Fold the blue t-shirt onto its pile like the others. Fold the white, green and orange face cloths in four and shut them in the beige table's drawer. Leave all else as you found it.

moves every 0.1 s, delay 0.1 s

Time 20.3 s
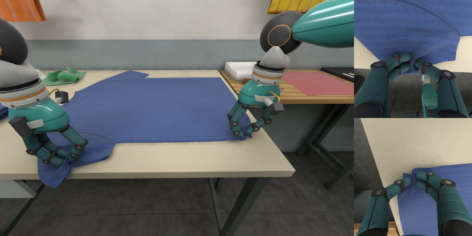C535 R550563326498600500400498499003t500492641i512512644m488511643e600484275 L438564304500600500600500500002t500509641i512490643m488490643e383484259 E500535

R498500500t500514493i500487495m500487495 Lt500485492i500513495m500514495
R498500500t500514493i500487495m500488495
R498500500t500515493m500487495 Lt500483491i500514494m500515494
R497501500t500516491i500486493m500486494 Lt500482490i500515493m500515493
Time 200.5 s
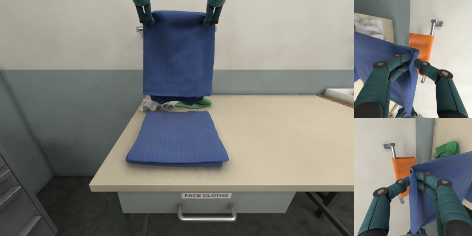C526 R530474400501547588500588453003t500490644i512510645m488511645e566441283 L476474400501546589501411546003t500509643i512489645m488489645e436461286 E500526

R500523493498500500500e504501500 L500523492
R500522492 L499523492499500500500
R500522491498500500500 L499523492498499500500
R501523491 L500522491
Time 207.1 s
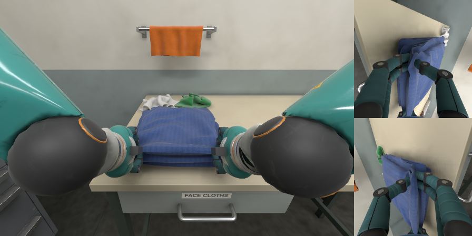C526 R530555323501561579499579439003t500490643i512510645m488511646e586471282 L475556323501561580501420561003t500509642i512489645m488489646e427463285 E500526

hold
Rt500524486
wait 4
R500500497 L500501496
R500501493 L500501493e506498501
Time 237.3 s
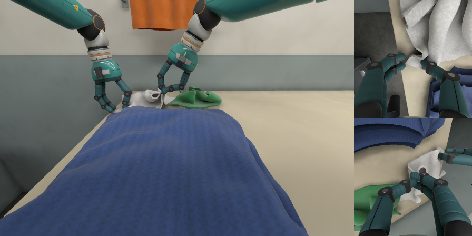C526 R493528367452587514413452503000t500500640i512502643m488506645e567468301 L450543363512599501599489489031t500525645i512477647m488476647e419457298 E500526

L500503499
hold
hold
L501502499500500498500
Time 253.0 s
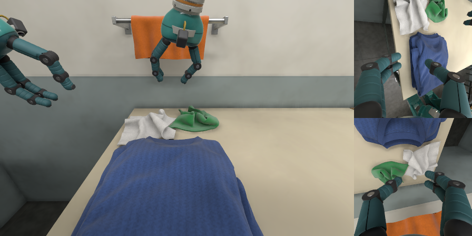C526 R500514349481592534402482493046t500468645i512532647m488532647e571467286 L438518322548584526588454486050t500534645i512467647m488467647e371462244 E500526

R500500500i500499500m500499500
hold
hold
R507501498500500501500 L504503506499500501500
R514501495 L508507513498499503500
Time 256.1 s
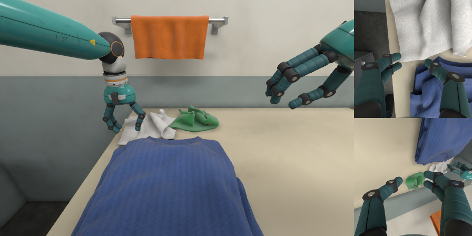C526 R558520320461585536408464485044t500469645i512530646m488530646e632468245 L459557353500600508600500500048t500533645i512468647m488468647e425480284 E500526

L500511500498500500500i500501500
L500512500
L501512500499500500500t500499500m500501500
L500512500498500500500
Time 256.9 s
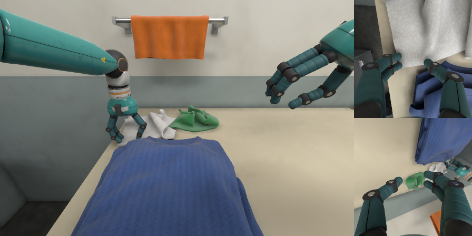C526 R558520320461585536408464485044t500469645i512530646m488530646e632468245 L459567352500600503600500500046t500532645i512469647m488469647e433486284 E500526

L500505500
Lm500499500
hold
hold
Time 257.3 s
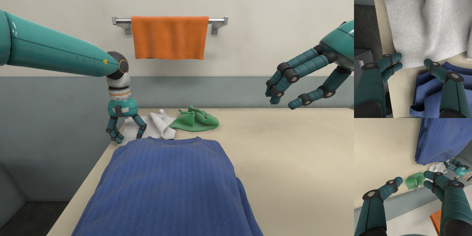C526 R558520320461585535408464485044t500469645i512530646m488530646e632468245 L459567353500600502600500500045t500532645i512469647m488470646e436487284 E500526

hold
L500504500t500498500i500502500m500501501
Lt500494499i500505499m500504500
Lt500488497i500509498m500508499
Lt500484496i500513498m500512498
Lt500487496i500511498m500511498
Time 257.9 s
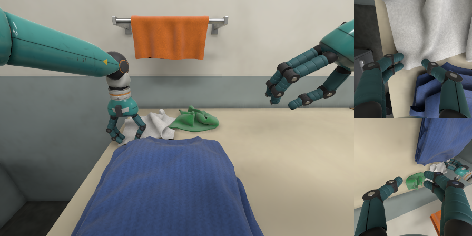C526 R558520320461585535408464485044t500469645i512530646m488530646e632468245 L459567353500600502600500500033t500524644i512475645m488474645e436487284 E500526

Lt500493498i500507499
Lt500498500i500503500m500504500
Lt500502502i500499501m500500501
Lt500506503i500497502m500497502
Lt500508504i500495503m500495503
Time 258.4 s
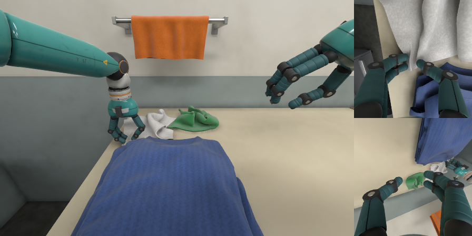C526 R558520320461585536408464485044t500469645i512530646m488530646e632468245 L459568353500600502600500500016t500516642i512483644m488483644e436487284 E500526

Lt500505502i500496502
Lt500500501i500499501m500498502
Lt500494498i500503499m500502500
L499504500t500488496i500508498m500506498
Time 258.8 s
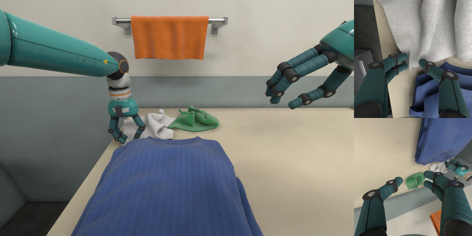C526 R558520320461585536408464485044t500469645i512530646m488530646e632468245 L459567353500600503600500500023t500520645i512481646m488481645e436487284 E500526

Lt500483493i500513496m500512496
Lt500483493i500514496m500513496
L500503499t500485493i500514495m500513496
L500503499t500488495i500511496
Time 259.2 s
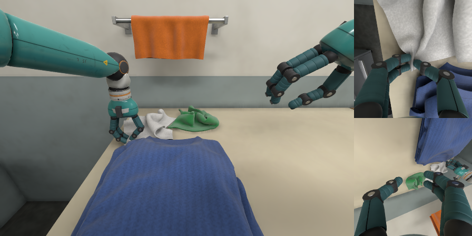C526 R558520320461585536408464485044t500469645i512530646m488530646e632468245 L459568353500600502600500500003t500509641i512489643m488488643e436487284 E500526

Lt500490496i500509497m500509498
Lt500488495i500510497m500510497
L500504500
Lt500484492i500513495m500513495
Lt500482491i500515494m500515494
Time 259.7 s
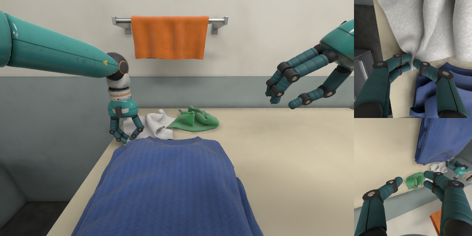C526 R558520320461585536408464485044t500469645i512530646m488530646e632468245 L459568353500600503600500500002t500508642i512490644m488489644e436487284 E500526

L500505500t500481490i500516493m500516494
Lm500517493
Lt500480489i500517492
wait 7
L500502499
L500498499
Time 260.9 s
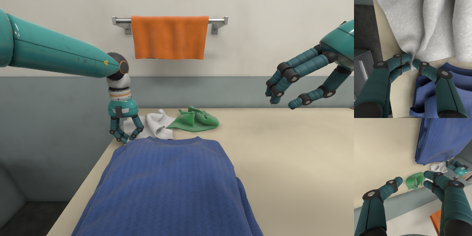C526 R558520320461585536408464485044t500469645i512530646m488530646e632468245 L459568353500600502600500500001t500507642i512490644m488489644e436487284 E500526

L499492499501500500500
L498486499503500500500m500518492
L498484499503500500500i500518492
L499485499502500500500
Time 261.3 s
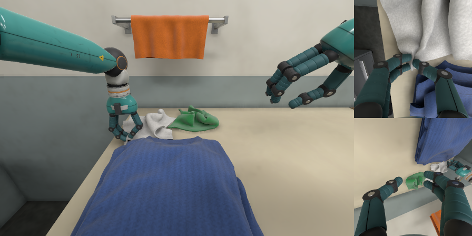C526 R558520320461585536408464485044t500469645i512530646m488530646e632468245 L459564353500600505600500500000t500507642i512490644m488489645e431485284 E500526

L500485499502500500500
L499486500502500499500t500480488
L498488500t500479488
L499490499501500500500
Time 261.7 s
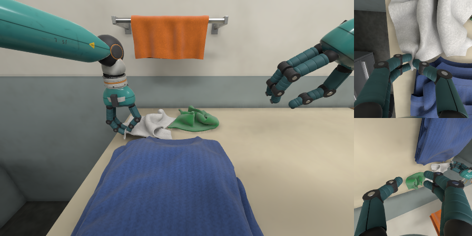C526 R558520320461585536408464485044t500469645i512530646m488530646e632468245 L458557353500600508600500500000t500507642i512490645m488490645e425480284 E500526

L500493499
L500496500i500518491m500518492
L500498500500500500500
hold
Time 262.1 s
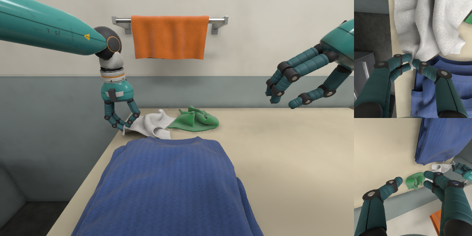C526 R558520320461585536408464485044t500469645i512530646m488530646e632468245 L458554352500600509600500500000t500507642i512490645m488489645e423478284 E500526

hold
L500495501501500499500
L501488501503501498500
L502480502505501497500
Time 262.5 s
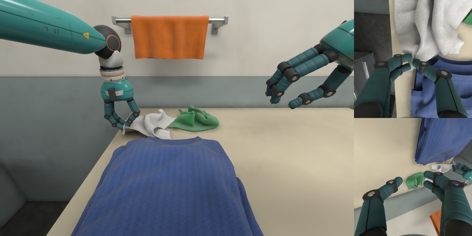C526 R558520320461585536408464485044t500469645i512530646m488530646e632468245 L458553353501599510600499500000t500507642i512490645m488490645e422478283 E500526

L503475502505501497500
L503473503505501496500
L503473502506501496500
L503473502506501496500
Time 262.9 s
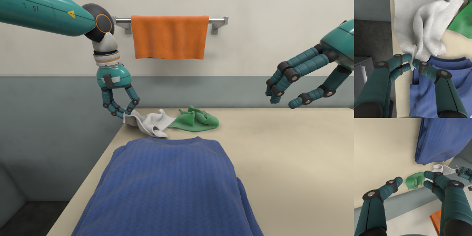C526 R558520320461585536408464485044t500469645i512530646m488530646e632468245 L459542354506598518600494498000t500507642i512490645m488490645e416472282 E500526

L503472502506501496500
L503472502506501495500
L503473501506501495500
L503473501506501496500
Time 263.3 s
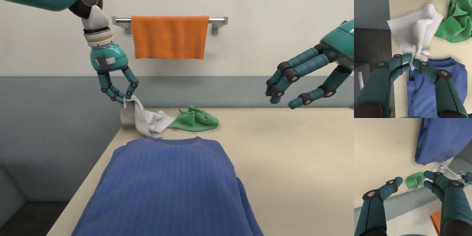C526 R558520320461585536408464485044t500469645i512530646m488530646e632468245 L461530355512595527599488496000t500507642i512490645m488490645e409467280 E500526

L504472501506501496500
L504473500506501496500
L503473499507502496500
L503473499507502496500
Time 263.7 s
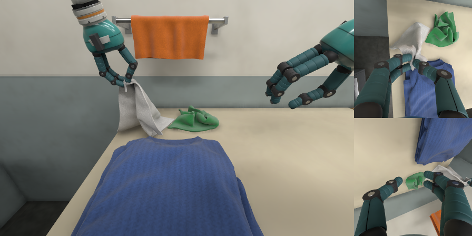C526 R558520320461585536408464485044t500469645i512530646m488530646e632468245 L463517356519591536598483493000t500507642i512490645m488490645e404463277 E500526

L504473499507502496500i500519491
L504473499507502497500
L504472499507502497500
L504472498507502497500m500518491
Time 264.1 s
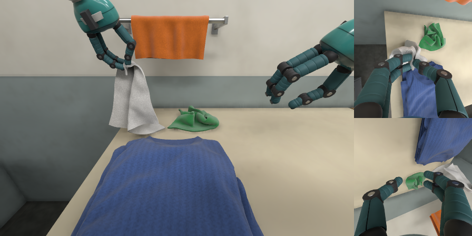C526 R558520320461585536408464485044t500469645i512530646m488530646e632468245 L464505356525586545597478488000t500507643i512491645m488490645e400459274 E500526

L503473498507502497500e492489493
L504473498507502496500e492489493
L504473498508502496500
L504474497508502497500m500518492
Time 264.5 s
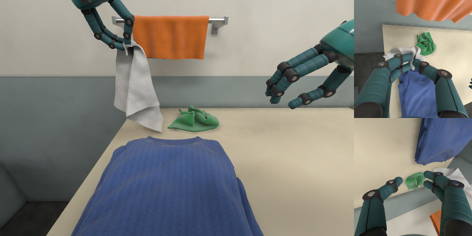C526 R558520320461585536408464485044t500469645i512530646m488530646e632468245 L466492355530579554595475483000t500508643i512491645m488491645e396454271 E500526

L504472497508502497500
L504473496506502497500t500478487
L504473495504502498500
L505474493504502498500
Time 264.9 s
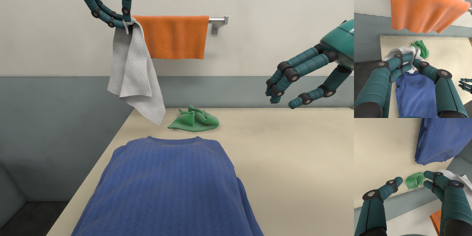C526 R558520320461585536408464485044t500469645i512530646m488530646e632468245 L468480354535571561594473477000t500508643i512491645m488491645e393451269 E500526

L505475491504502498500
L504475489504502498500
L504475487504502498500
L504476486504502498500
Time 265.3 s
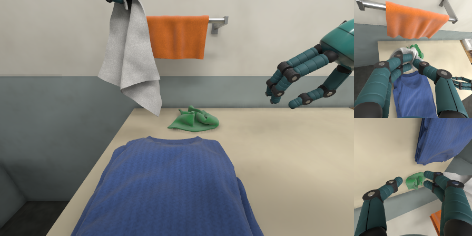C526 R558520320461585536408464485044t500469645i512530646m488530646e632468245 L470469350539566564592472473000t500508643i512491645m488491645e392448267 E500526

L504477486504502498500
L504481487503502498500
L502486489502501499500
L502490492502501499500
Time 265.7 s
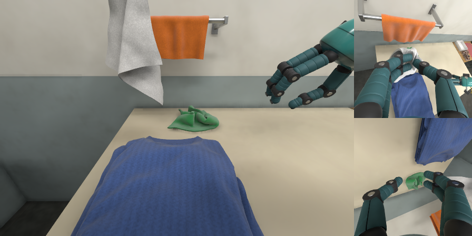C526 R558520320461585536408464485044t500469645i512530646m488530646e632468245 L472458344543561567590471468000t500508643i512491645m488491645e390445264 E500526

L502492495
hold
L500499499
hold
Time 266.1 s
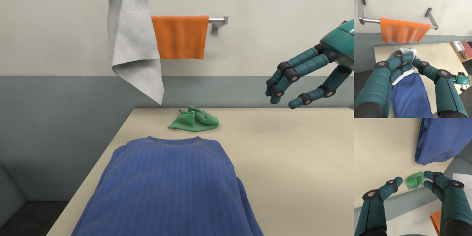C526 R558520320461585536408464485044t500469645i512530646m488530646e632468245 L473455342544559567590471467000t500508643i512491645m488491645e389443262 E500526

hold
hold
hold
hold
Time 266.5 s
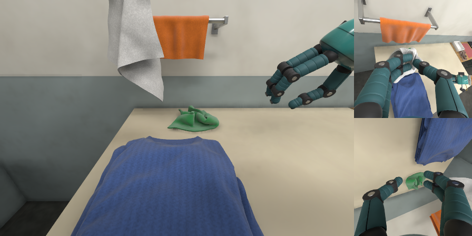C526 R558520320461585536408464485044t500469645i512530646m488530646e632468245 L473455342544559567590471467000t500508643i512491645m488491645e389443262 E500526

hold
hold
hold
hold
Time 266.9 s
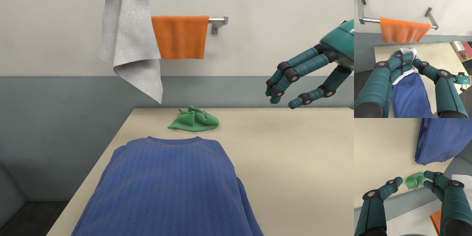C526 R558520320461585536408464485044t500469645i512530646m488530646e632468245 L473455342544559567590471467000t500508643i512491645m488491645e389443262 E500526

hold
hold
hold
hold
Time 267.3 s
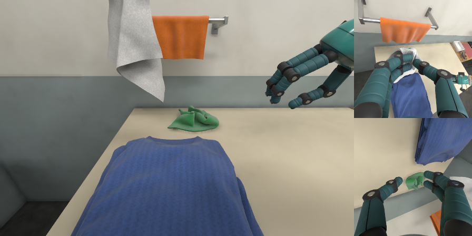C526 R558520320461585536408464485044t500469645i512530646m488530646e632468245 L473455342544559567590471467000t500508643i512491645m488491645e389443262 E500526

hold
hold
hold
hold
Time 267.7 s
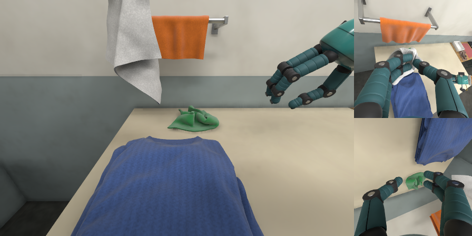C526 R558520320461585536408464485044t500469645i512530646m488530646e632468245 L473455342544559567590471467000t500508643i512491645m488491645e389444262 E500526

hold
hold
B500499500
B499497500
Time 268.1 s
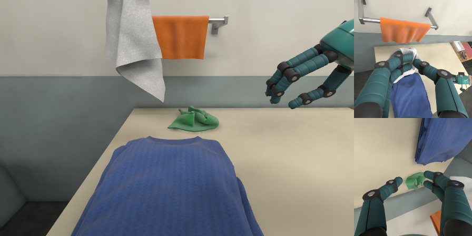C526 R558520320461585536408464485044t500469645i512530646m488530646e632468245 L473455342544559567590471467000t500508643i512491645m488491645e389443262 E500526

B499495500
B498493500
B497491500
B497489500
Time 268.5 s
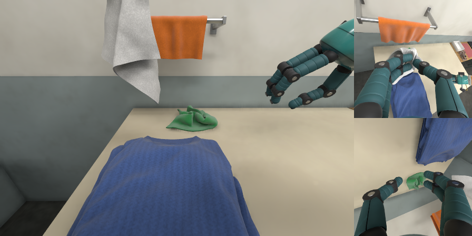C526 R558520320461585536408464485044t500469645i512530646m488530646e632468245 L473455342544559567590471467000t500508643i512491645m488491645e389443262 E500526

B497486500
B496484500
B495482500
B495481500
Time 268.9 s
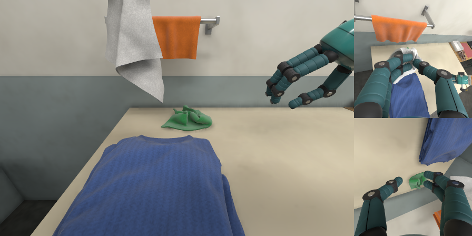C526 R558520320461585536408464485044t500469645i512530646m488530646e632468245 L473455342544559567590471467000t500508643i512491645m488491645e389443262 E500526

B494479500
B494477500
B494475501
B493473501
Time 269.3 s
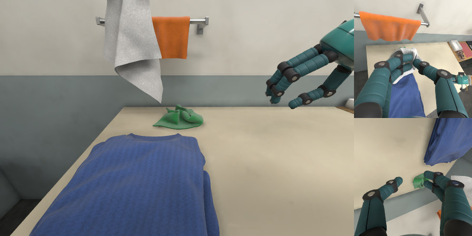C526 R558520320461585536408464485044t500469645i512530646m488530646e632468245 L473455342544559567590471467000t500508643i512491645m488491645e389444262 E500526

B492472500
B492470500
B492469500
B492468500
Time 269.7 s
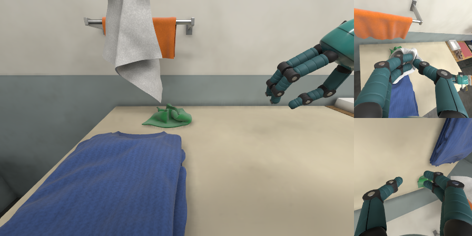C526 R558520320461585536408464485044t500469645i512530646m488530646e632468245 L473455342544559567590471467000t500508643i512491645m488491645e389444262 E500526

B491466500
B491465500
B491464500
B490463500
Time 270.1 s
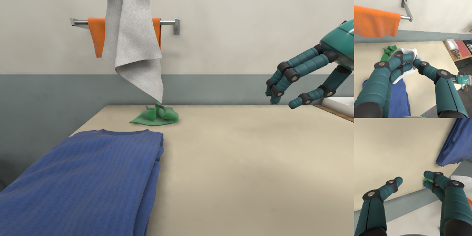C526 R558520320461585535408464485044t500469645i512530646m488530646e632468245 L473455342544559567590471467000t500508643i512491645m488491645e389444262 E500526

B490462501
B490462501
B490462500
B490461500
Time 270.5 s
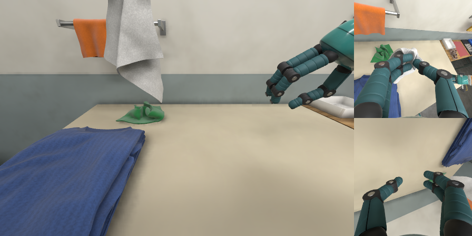C526 R558520320461585536408464485044t500469645i512530646m488530646e632468245 L473455342544559567590471467000t500508643i512491645m488491645e389444262 E500526

B489460500
B489460500
B490460500
B490461500
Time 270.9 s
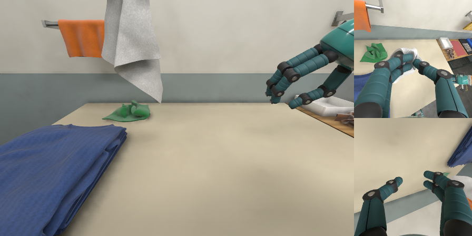C526 R558520320461585535408464485044t500469645i512530646m488530646e632468245 L473455342544559567590471467000t500508643i512491645m488491645e389444262 E500526

B490461501
B490461501
B489461500
B489462500
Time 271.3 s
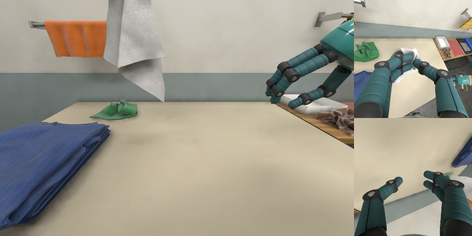C526 R558520320461585536408464485044t500469645i512530646m488530646e632468245 L473455342544559567590471467000t500508643i512491645m488491645e389444262 E500526

B490462500
B491463500
B491464500
B491465500
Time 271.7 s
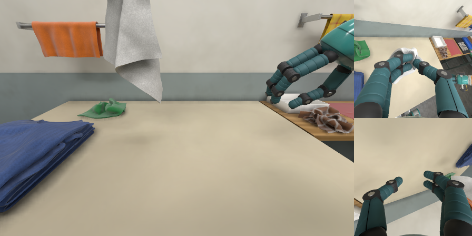C526 R558520320461585536408464485044t500469645i512530646m488530646e632468245 L473455342544559567590471467000t500508643i512491645m488491645e389444262 E500526

B491466500
B491468501
B492469501
B492470500
